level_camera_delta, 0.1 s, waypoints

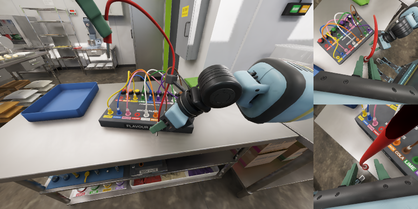R 5 267 239, -59 78 19, 49 16 86, 46. L -102 5 244, 38 90 21, 48 1 -88, 14. Base. Head 0 37. Camera 1281, 0 60 80, 100 0 0

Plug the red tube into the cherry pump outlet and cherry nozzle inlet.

R500500500499500500454 L500500500499500500487 B500500500 E499500
